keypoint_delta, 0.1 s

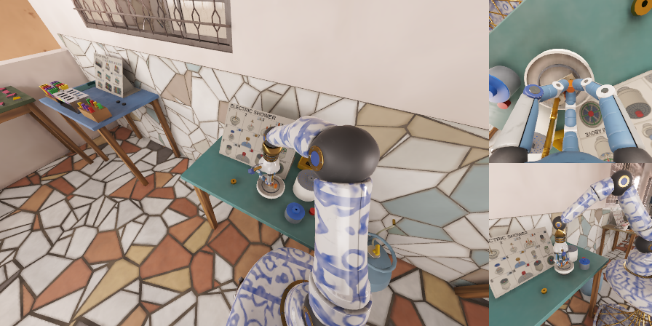R 104 620 448, 0 100 -1, -1 1 100, 7, tips 0 -11 146, 11 6 146, -10 6 146. Base. Camera 1528, 0 75 66, 100 0 0

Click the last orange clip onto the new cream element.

R496503502508500503508501488t500516491i481488486m520490487 B500500500
